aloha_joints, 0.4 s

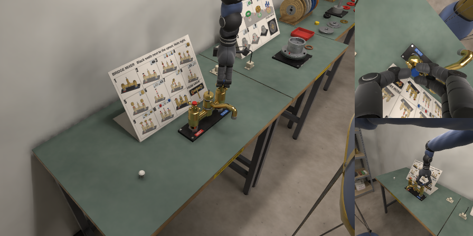R joints 99 63 -121 120 -68 -8 31, 593 -407 160, 0 1 -100, -40 92 0, 6, tips 0 -17 159, 15 13 160, -15 11 160. Torso joints 903. Camera 312 507 844, 34 -64 -69, -88 -47 0
[1.729, 1.097, -2.111, 2.088, -1.182, -0.134, 0.537, 0.04, 0.000, -0.017, 0.159, 0.015, 0.013, 0.160, -0.015, 0.011, 0.160, 0.903]

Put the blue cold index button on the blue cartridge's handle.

[1.717, 1.091, -2.111, 2.077, -1.172, -0.138, 0.522, 0.00, 0.000, -0.013, 0.157, 0.015, 0.006, 0.157, -0.015, 0.009, 0.159, 0.903]
